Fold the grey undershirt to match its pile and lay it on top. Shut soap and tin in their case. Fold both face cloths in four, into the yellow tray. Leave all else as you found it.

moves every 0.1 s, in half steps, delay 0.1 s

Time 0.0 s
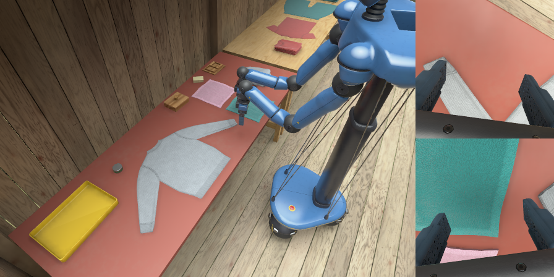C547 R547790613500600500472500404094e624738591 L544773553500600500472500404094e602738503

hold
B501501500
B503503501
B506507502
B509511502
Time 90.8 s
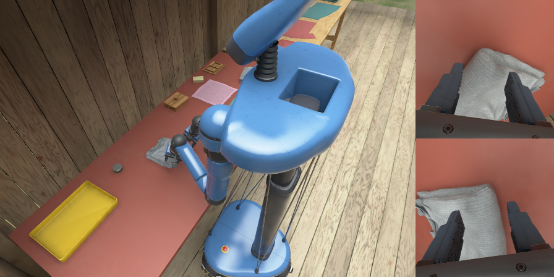C547 R460794525467592520577539450056e555760499 L438793491472593522405469510055e498759414

R498502501497500497497 L498496501518434478500
R498502501496498498500 L497498500516434479500
R497502503497498500500 L497500500516434479500
R497502503499500498500 L498500501516434482500
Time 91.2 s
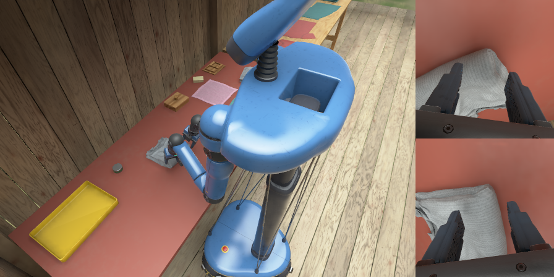C547 R459795525468593518578536449053e554759499 L437793491476595522410487459055e497759416

R497500503497500497500 L498500501516434482500
R498502501496500498500 L498500501514434483500
R498502501496500498500 L498500501514432483500
R498502501 L497500503514432483500
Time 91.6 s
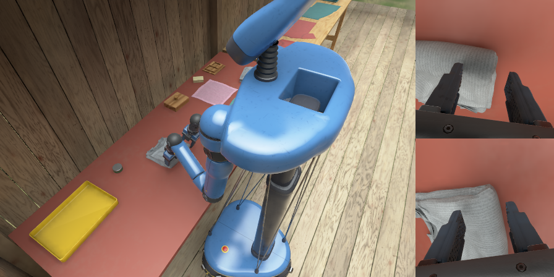C547 R459795526469594516579534448053e552759500 L437793491479595522441505420055e496759417

R497502503499500498500 L497502503514434483500
R496502501497500497500 L497504503513434484500
R496502501 L498504504513432484500
R498504501499500498500 L498506504514432486500
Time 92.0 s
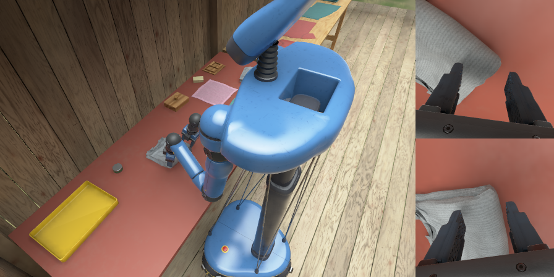C547 R458796526471595514579532448053e550759500 L436793492480596521489519402055e495759418

R498504501497500497500 L498508504514432486500
R497502500 L500508503516432484500
R497502500497500497500 L499508506514432486500
R498504501 L498510504511436485500
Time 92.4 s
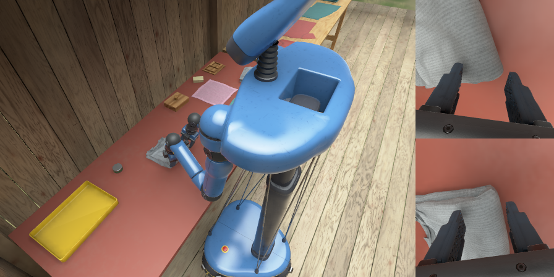C547 R457796526473595513580530447053e549759501 L436795493480596521541528413055e494759419

R498502501499500498500 L498510504513444487500
R498502501 L500508503509454490500
R498502501499500498500 L501504502506466492500
L501502502505482496500
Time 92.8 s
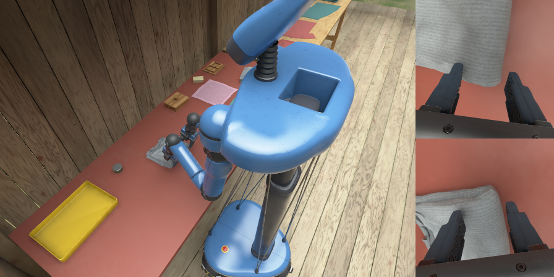C547 R457797526474596511580528447053e548759501 L436797494481596521576528441055e494758419

L500500500
hold
L500500500500500500500
L500500500
hold
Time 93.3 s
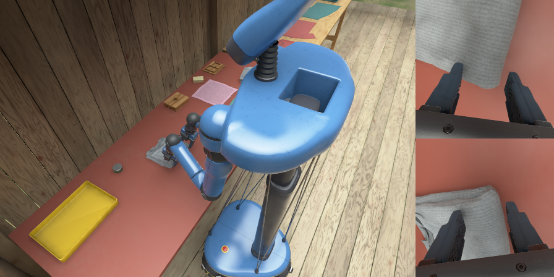C547 R457797527475596511580527447053e547759501 L436797494481596521581528448055e494758419

L500500500
R500508500 L500508500
R500516500 L500516500
R498520501498498501500 L500518500
R497518500 L500518500
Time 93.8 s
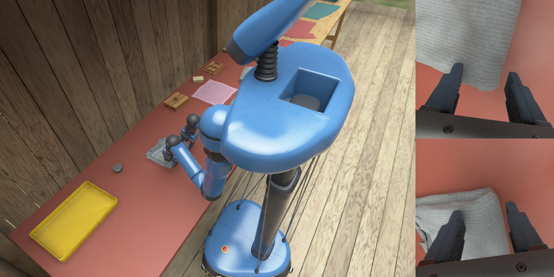C547 R457800527475596511580527447053e548759501 L436800494481596521581528448055e494759419

R497518500 L500520500
R498518501 L500520500
R498518501 L500520500
R500518500 L498518501
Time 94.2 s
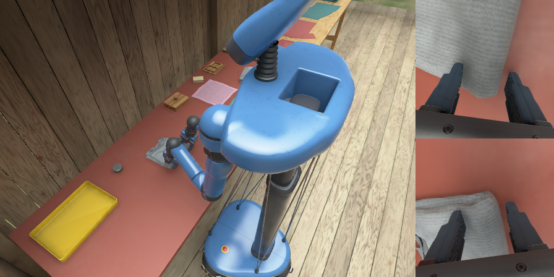C547 R456804527474596510581527447053e548759501 L436804494481596521581528448055e495759418

R500510500 L500510500
R500504500
L500500500
hold
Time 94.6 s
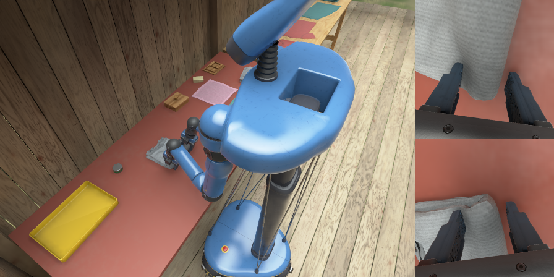C547 R456806527474596510581527447053e548759501 L436806494480596521581528448055e495759418

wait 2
R498500501
R498502501 L498502501
L498504501
R500502500
R500502500
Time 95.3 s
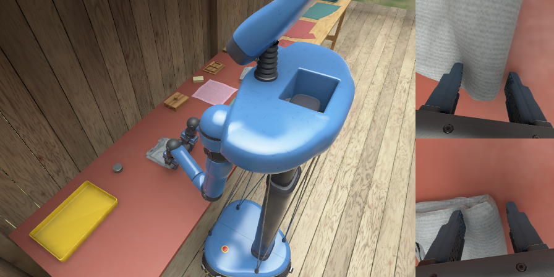C547 R456806527474596510581527447053e548759501 L435807494480596521581528448055e495759418

R500502500 L500502500
R500502500 L500504500
hold
R498502501 L500502500
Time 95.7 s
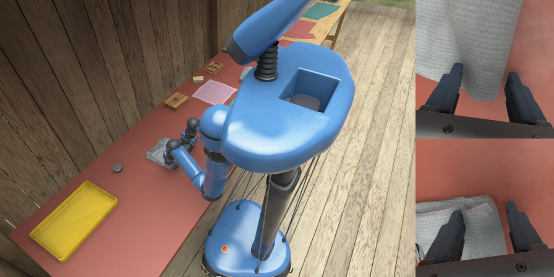C547 R456807527474596510581527447053e548759501 L435807494480596521581528448055e495759418

hold
L500502500
hold
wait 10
R497502500501500502497 L498502501500498500495
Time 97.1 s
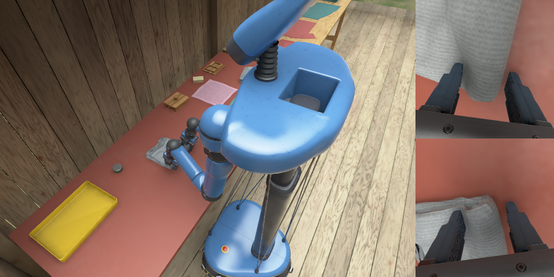C547 R456807527474596510581527447053e548759501 L435807494480596521581528448055e495759418

R497504500501500504493 L495502504501498502491
R498504501502502506500 L495500504501500504500
R497502503504502505489 L497502503502500506496
R495502504504500505500 L497502503504500505500
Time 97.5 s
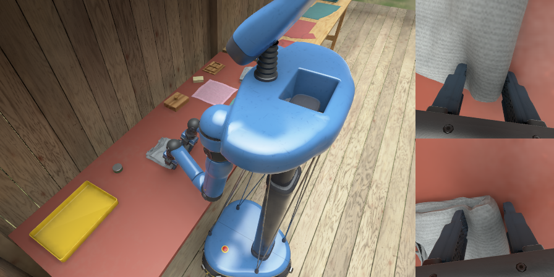C547 R455808527471595512579531447043e549759501 L434807495478595522581530449043e495759418

R495502504504500505494 L495502504504500505494
R497502503504500505500 L494502502504500505500
R497502503502500506496 L496502501502500506496
R495502504502500506500 L495502504502500506500
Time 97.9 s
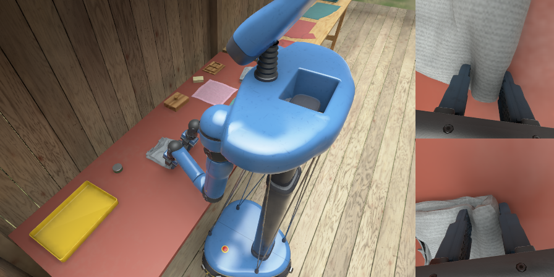C547 R454808528467593515578535448034e550759500 L433808495474594525580535450034e496759417

R495502504504500505495 L495502504504500505494
R494502502504500505500 L495502504504500505500
R494502502504500505495 L494502502502500506496
R495502504505500506500 L494502502504500507500
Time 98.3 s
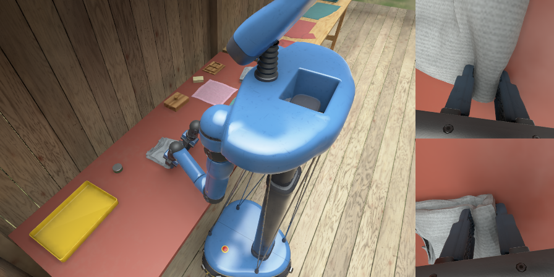C547 R453808528463592517576540449026e552759500 L433808496471592527578539451027e497759416

R495502504504500507493 L495502504505498506492
R495502504502500506500 L495502504504498505500
R495502504504502505490 L496504501502500506490
R494502502505502506500 L496504501502500506500
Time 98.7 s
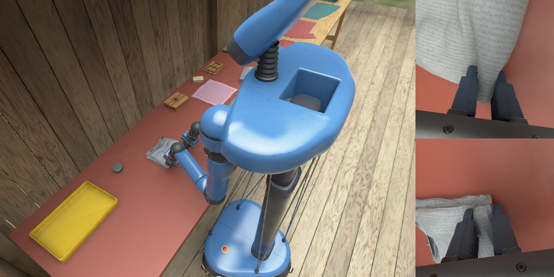C547 R453807529459589519574545450016e554759499 L432807497466589530576544453017e498759414

R496506501504500505492 L496506501502500506492
R497506503504500505492 L496506501504500505492
R498506501503500503493 L497506503503500503492
R498506501501500502493 L498506501500500503492
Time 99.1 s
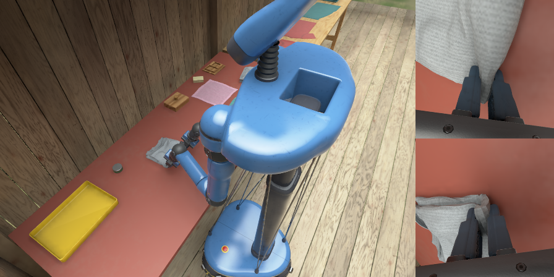C547 R452807529455586522572550452013e556760499 L432807497463587532574549455015e499759413

R498506501500500500493 L497506500498500501493
hold
hold
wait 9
R495496504499500498500 L496496501499500498500
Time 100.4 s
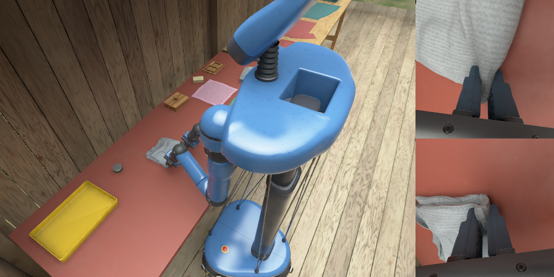C547 R452807529454586523572551452013e557760499 L432807497462586532574550454015e499760412

R494486505497500497500 L493486504497500497500
R491474508495500494500 L487474506496500495500
R489464509495500494500 L485464507498500494500
R486456509495500494500 L484458508496500493500
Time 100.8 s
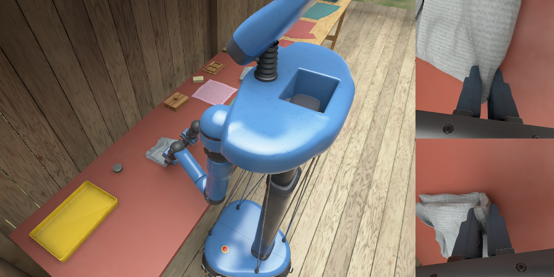C547 R451803530457588520573547451012e554760499 L430803498464588531575547453014e498759414

R485454510494498492500 L484454508496500493500
R483454511494498492500 L482452510496500493500
R481454511492500494500 L481454511495500491500
R481454511494500492500 L481456511495500491500
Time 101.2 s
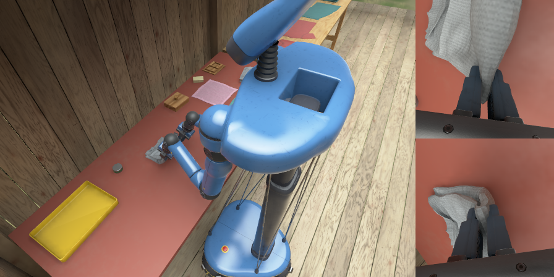C547 R447793532462591515576541449012e546758502 L426793500470591529578541452014e493758421

R482454513494500492500 L482456510495502491500
R483456511494500492500 L484454508495502491500
R485454510495498494500 L484454508498500491500
R486456509495498494500 L485456507498500494500
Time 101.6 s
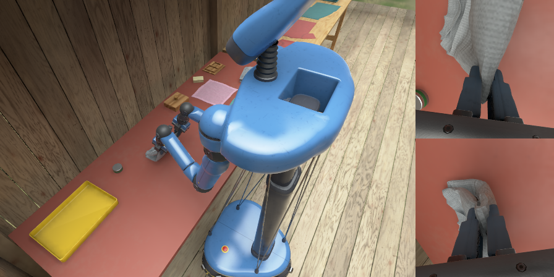C547 R443783535467594511578534448012e536756506 L422783502476594526580534450014e485755428

R488460507493500495500 L487460506498500494500
R491468505 L491468505498500494500
R495476504497500497500 L495476504
R497486503 L498486501499500498500
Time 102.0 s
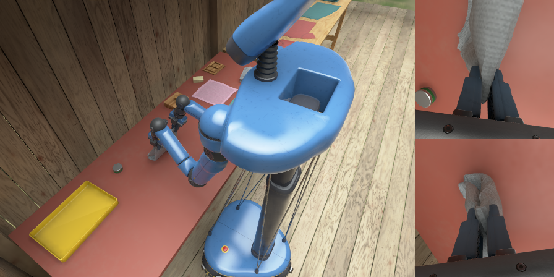C547 R441775536470595507579529447012e528753509 L419775503481595525581529450014e479752434

hold
hold
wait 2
R502492499e502494499 L500492500e500494500
R502480499e502482499 L500480500e500482500
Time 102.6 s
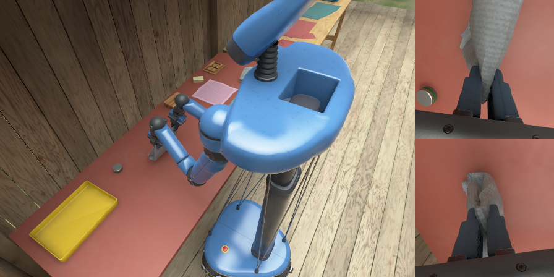C547 R440774537470595507580529447012e526752509 L419774504481595524582529450014e478752435

R500468500e500468500 L500468500e500468500
R500458500e500460500 L502458499e500460500
R502448499e498456501 L500448497e497456503
R502448499e498458501 L500448497e497456503
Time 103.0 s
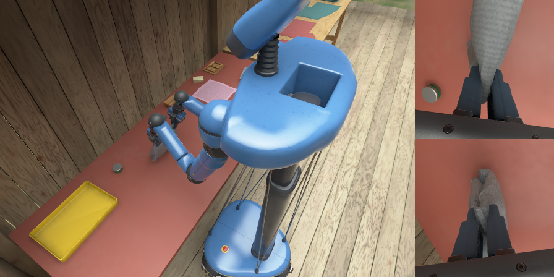C547 R440768537470595507580529447012e526746509 L419768504481595524582529450014e478746435

R500456500e498458501 L500454500e498458501
R501460502e500460500 L500460500e500460500
R501460502e500460500 L500460500e500460500
R500460500e500460500 L500460500e500460500
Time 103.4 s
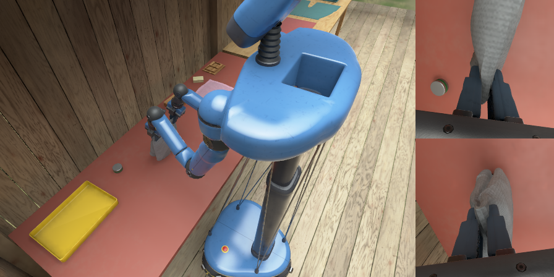C547 R440757537470595507580529447012e526736510 L419757503481595524582529450014e478736435

R500458500e500460500 L500458500e500460500
R500458500e500460500 L502460499e500460500
R502460499e500460500 L502460499e500460500
R502460499e502460499 L500460500e500460500
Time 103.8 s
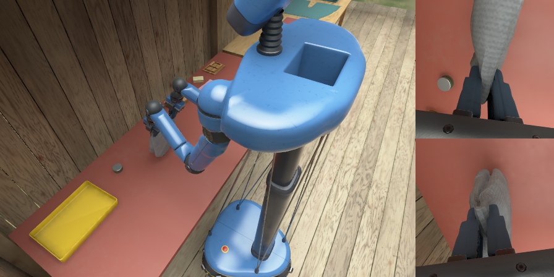C547 R440748537470595507580529447012e526727510 L419748504481595524582529450014e478727435

R500462500e503460500 L500462500e502460499
R501470502e504462499 L500470500e502462496
R501482502e506474498 L502482499e502474496
hold
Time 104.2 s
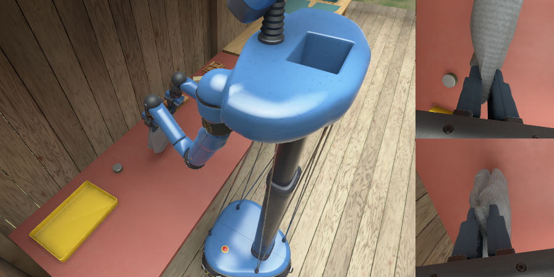C547 R440740537470595507580529447012e526719509 L419740504481595524582529450014e478718435

hold
hold
hold
R502498499 L499498498
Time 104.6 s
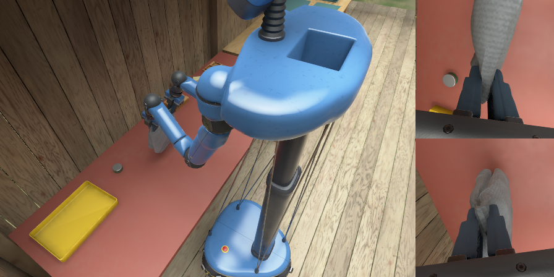C547 R440740537470595507580529447012e527717509 L419740504481595524582529450014e479717435

R502498499
hold
hold
hold
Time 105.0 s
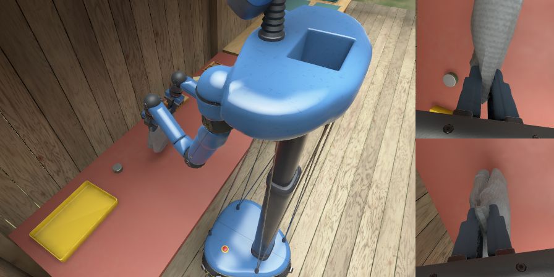C547 R440740537470595507580529447012e527717509 L419740503481595524581529450014e478717435

hold
hold
hold
hold
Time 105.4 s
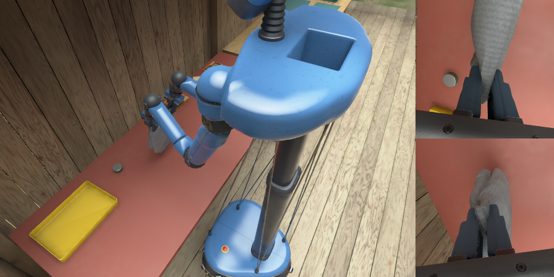C547 R440740537470595507580529447012e527717509 L419740503481595524582529450014e478717435

hold
hold
hold
hold
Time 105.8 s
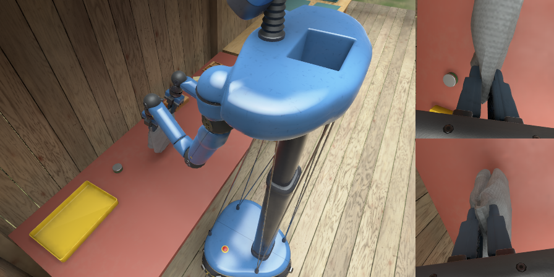C547 R440740537470595507580529447012e527717509 L419740503481595524582529450014e478717435

B500496498
B501488494
B501478489
B502470484
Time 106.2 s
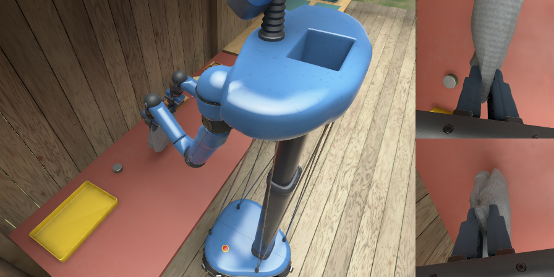C547 R442740538471595508579529446012e528717511 L420740505481595525581529449014e479717437

B502462480
B502455477
B502450475
B503446472
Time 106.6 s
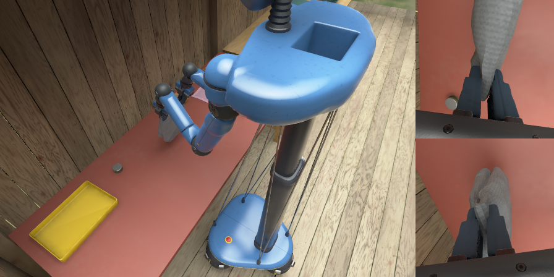C547 R456740559471595509576529442012e540717526 L433740527483595526578529445014e488717455

B503442470
B502440469
B502439468
B502439468
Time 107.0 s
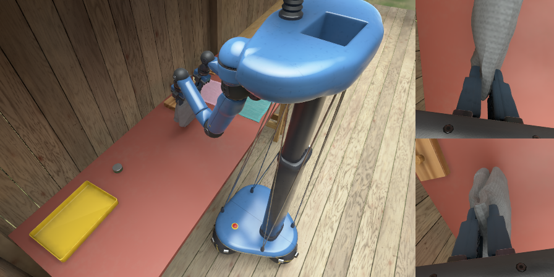C547 R480740589472595511570528435012e561717548 L454740559485595527573529438014e502717482

B503440469
B502443470
B502447472
B502452475
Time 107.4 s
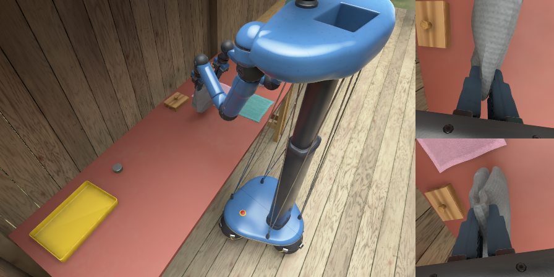C547 R509740618473595514564528428012e586717569 L481740591488595528566529431014e520717509

B502459479
B502466482
B502473485
B502481490
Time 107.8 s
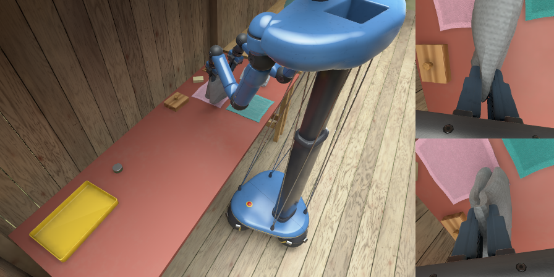C547 R532740636474595516559528424012e604717583 L501740612489595529562529427014e535717527

B501489495
B501495497
B504495495
B509489490
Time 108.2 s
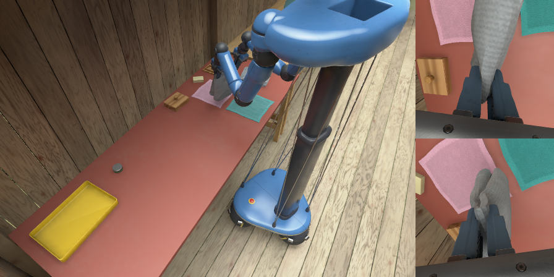C547 R538740642474595516557528423012e610717587 L507740618490595529560529425014e540717533

B514481484
B518473478
B522467473
B526463469
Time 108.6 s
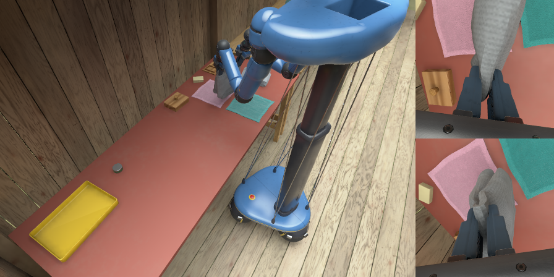C547 R545739652476595518554529421012e616717595 L513740629492595530557529423014e543717545

B529459466
B530457464
L499498497500502500500 B530455462
B531455461
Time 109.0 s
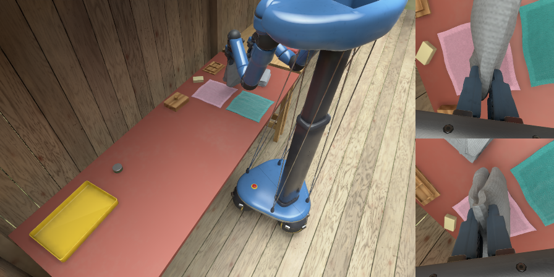C547 R568740680477595520545528415012e631717615 L534740661495595530548529417014e554717572

B531454461
B531455461
B529457463
B527461466
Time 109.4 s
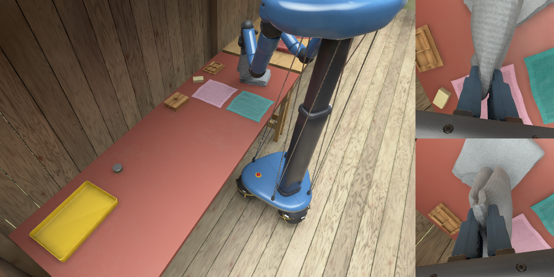C547 R596740707480595522535528411012e651717634 L560740692499595531537529412014e569717601

B525465470
B521470475
B517476479
B513482484
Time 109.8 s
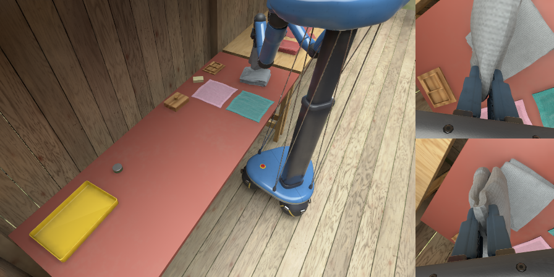C547 R621740726482595524526528408012e669717648 L584740714501595530529529409014e584717623

B509489490
hold
hold
hold
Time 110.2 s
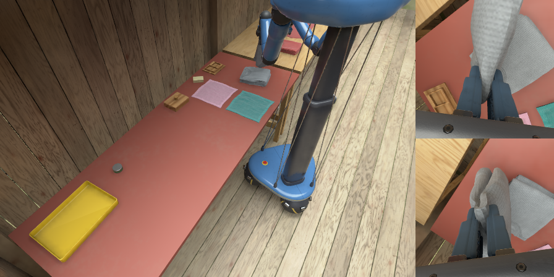C547 R631740732482595525523528407012e675717653 L593740722502595530526529408014e589717630

hold
hold
L504500503
hold
